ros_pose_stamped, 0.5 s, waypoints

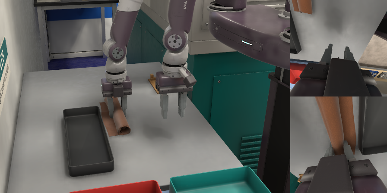R 455 -186 14, -1 0 -100, 99 -15 -1, 33. L 353 34 103, 0 0 -100, -99 14 0, 40. Base. Camera 780 920 608, -33 -85 -42, -93 36 0
right_pose: {position: {x: 0.4547, y: -0.1861, z: 0.0143}, orientation: {x: -0.757, y: -0.654, z: 0.004, w: 0.005}}
right_gripper: {position: 0.0328}
left_pose: {position: {x: 0.3535, y: 0.0345, z: 0.1031}, orientation: {x: 0.654, y: -0.757, z: 0.000, w: 0.000}}
left_gripper: {position: 0.0404}
base: {forward: 0.0000, left: 0.0000, turn_left: 0.000}

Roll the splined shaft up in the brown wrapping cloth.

right_pose: {position: {x: 0.4197, y: -0.1812, z: 0.0134}, orientation: {x: -0.757, y: -0.653, z: 0.003, w: 0.004}}
right_gripper: {position: 0.0003}
left_pose: {position: {x: 0.3537, y: 0.0344, z: 0.1029}, orientation: {x: 0.654, y: -0.757, z: -0.001, w: 0.000}}
base: {forward: 0.0000, left: -0.0001, turn_left: 0.000}
